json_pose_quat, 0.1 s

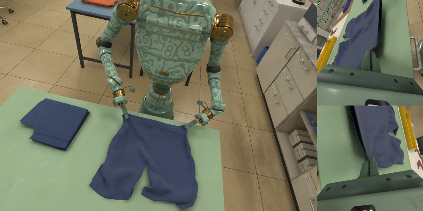R 354 -156 870, 61 51 -61, 70 1 71, 3. L 339 193 875, 50 -72 -48, -69 1 -72, 3. Base. Camera 1031 9 1756, -68 0 -74, -15 98 14
{"right": {"position": [0.354, -0.156, 0.870], "rotation": [0.092, 0.553, 0.706, 0.432], "gripper": 0.003}, "left": {"position": [0.339, 0.193, 0.875], "rotation": [0.000, 0.487, -0.709, 0.509], "gripper": 0.003}, "base": [0.000, 0.000, 0.000]}

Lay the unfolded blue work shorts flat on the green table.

{"right": {"position": [0.337, -0.155, 0.858], "rotation": [0.090, 0.549, 0.707, 0.437], "gripper": 0.002}, "left": {"position": [0.322, 0.193, 0.863], "rotation": [-0.002, 0.486, -0.710, 0.510], "gripper": 0.006}}
